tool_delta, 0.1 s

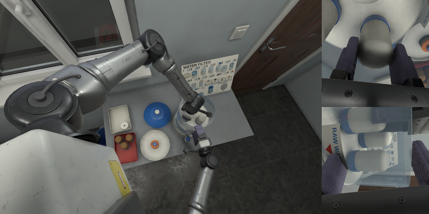R 204 787 159, -24 17 96, -4 -98 17, 94. L 162 790 258, 0 100 0, -48 0 -87, 46. Base. Head 60 69. Camera 1819, 0 93 36, 100 0 0

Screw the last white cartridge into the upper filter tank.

R501495498502500499500 L500501502500500502514 B500500500 E499500
